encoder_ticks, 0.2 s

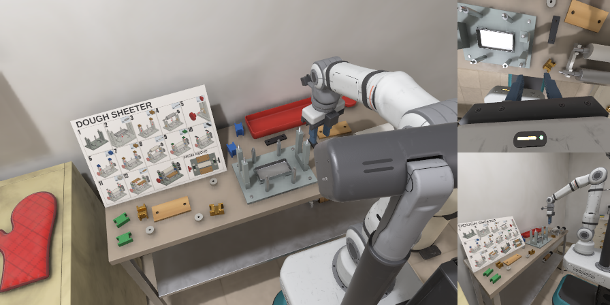R joints 2 -8 124 0 63 -15, 392 -12 940, 2 -1 -100, 23 -97 1, 38. Torso joints 319. Base. Camera -227 367 1697, 65 -11 -75, -28 -95 -10
2069,1951,3462,2044,2766,1875,38,319,0,0,2048

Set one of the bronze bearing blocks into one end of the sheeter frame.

2113,1953,3483,2044,2748,1936,38,319,0,0,2048
